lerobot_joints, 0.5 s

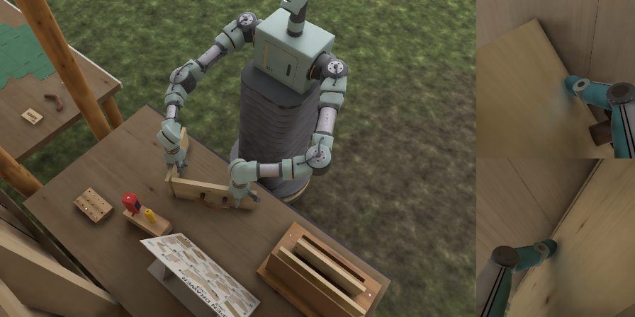R joints 71 16 -74 57 104 -107 133, 617 -131 819, -1 2 -100, 50 -87 -2, 20, tips 0 -6 145, 15 18 149, -15 18 149. L joints 78 30 -92 81 -129 96 54, 559 175 821, 1 0 -100, 86 50 1, 11, tips 0 18 145, 4 -10 140, -5 -10 141. Torso joints 356. Base. Camera 1037 539 2141, -41 -32 -86, -64 76 2
{"right_j1.pos": 71.4, "right_j2.pos": 15.7, "right_j3.pos": -74.3, "right_j4.pos": 57.0, "right_j5.pos": 104.4, "right_j6.pos": -107.2, "right_j7.pos": 133.1, "right_grip.pos": 14, "right_thumb_x.pos": 0.0, "right_thumb_y.pos": -6.3, "right_thumb_z.pos": 145.2, "right_index_x.pos": 14.9, "right_index_y.pos": 18.2, "right_index_z.pos": 149.4, "right_middle_x.pos": -14.9, "right_middle_y.pos": 18.2, "right_middle_z.pos": 149.5, "left_j1.pos": 77.9, "left_j2.pos": 29.9, "left_j3.pos": -92.2, "left_j4.pos": 81.2, "left_j5.pos": -128.8, "left_j6.pos": 95.6, "left_j7.pos": 53.7, "left_grip.pos": 8, "left_thumb_x.pos": 0.0, "left_thumb_y.pos": 18.4, "left_thumb_z.pos": 145.1, "left_index_x.pos": 4.4, "left_index_y.pos": -10.0, "left_index_z.pos": 140.3, "left_middle_x.pos": -5.0, "left_middle_y.pos": -10.0, "left_middle_z.pos": 140.7, "t1.pos": 356.4, "forward.pos": 0.0, "left.pos": 0.0, "turn_left.pos": 0.0}

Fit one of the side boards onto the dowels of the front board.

{"right_j1.pos": 71.3, "right_j2.pos": 15.2, "right_j3.pos": -74.8, "right_j4.pos": 58.0, "right_j5.pos": 104.7, "right_j6.pos": -107.5, "right_j7.pos": 134.9, "right_grip.pos": 13, "right_thumb_x.pos": 0.0, "right_thumb_y.pos": 23.7, "right_thumb_z.pos": 122.5, "right_index_x.pos": 14.2, "right_index_y.pos": -0.2, "right_index_z.pos": 146.2, "right_middle_x.pos": -13.2, "right_middle_y.pos": -1.2, "right_middle_z.pos": 145.5, "left_j1.pos": 76.4, "left_j2.pos": 29.4, "left_j3.pos": -92.4, "left_j4.pos": 79.9, "left_j5.pos": -128.8, "left_j6.pos": 94.5, "left_j7.pos": 53.5, "left_grip.pos": 30, "left_thumb_x.pos": 0.0, "left_thumb_y.pos": -23.0, "left_thumb_z.pos": 111.5, "left_index_x.pos": -29.1, "left_index_y.pos": 16.5, "left_index_z.pos": 97.5, "left_middle_x.pos": 28.5, "left_middle_y.pos": 16.5, "left_middle_z.pos": 98.7, "t1.pos": 356.0, "forward.pos": -0.1, "left.pos": 0.0, "turn_left.pos": 0.0}
